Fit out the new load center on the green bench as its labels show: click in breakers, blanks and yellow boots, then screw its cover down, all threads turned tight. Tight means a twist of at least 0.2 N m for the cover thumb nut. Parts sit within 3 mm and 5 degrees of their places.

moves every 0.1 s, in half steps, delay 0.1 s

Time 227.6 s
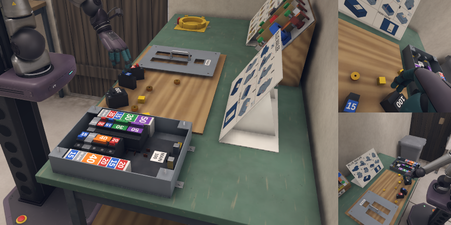C534 R458635528500600499576499435059t515510624i524584626m507584625r490540566l478539559e369526528

R514500572503466499500
R509500545503478499500
hold
hold
hold
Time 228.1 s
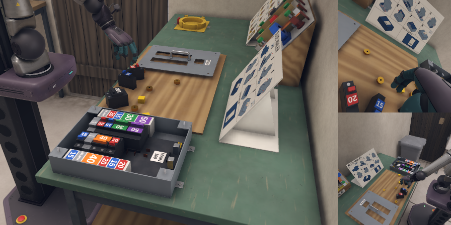C534 R460635541500600500587500452059t515510624i524584626m507584625r490540566l478539559e373526525

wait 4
R499500497
hold
hold
R499516497
R497532497499500502500
R499544497e570504454
R499548497e579508449
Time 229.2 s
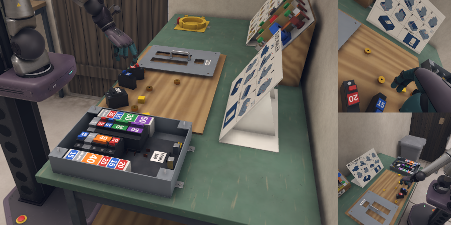C534 R460638541500600500588500452059t515510624i524584626m507584625r490540566l478539559e377526523

R499554497
R499556497
R498548499
R498534499
R496520498
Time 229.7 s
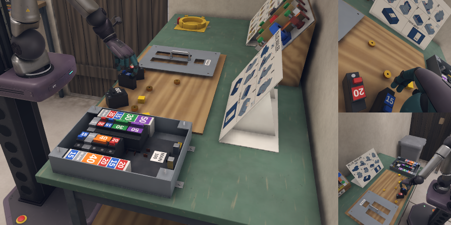C534 R461649541499600500588500452059t515510624i524584626m507584625r490540566l478539559e394528513

R496508498
hold
hold
Rt500507500i500495500m500494500
Rt500513500i500489500m500488500
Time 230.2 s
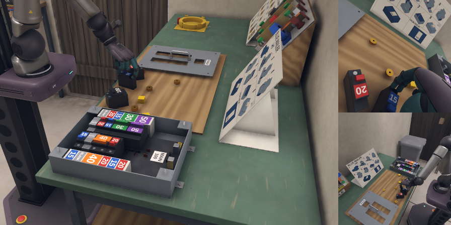C534 R461651541500600499588500452059t515510624i524584626m507584625r490540566l478539559e398529512

Rt500512500i500488500
Rt500506501i500503500m500488500
Rt501504499i499496499m500500499
Rt501506499i499495499r500500498l501501499
R498500499t501509499i500492499m499498499r500500497l501501498
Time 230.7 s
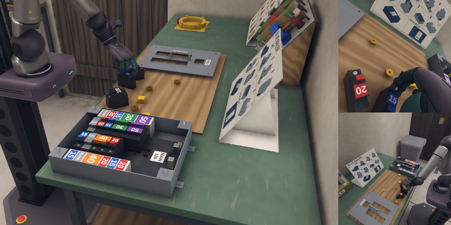C534 R460651541500600500588500452043t515518624i524579626m507573625r490540566l478539559e398529512

R498488499t501510498i500493499l501500497
R499472497t501511498m500495499r500500497l500500498
R499446497t500511498i499495499m500493498l500500498
R499424497t500512498i499494499m500492498r500501498
R498410499t500513498m500491498r500501498l500501498
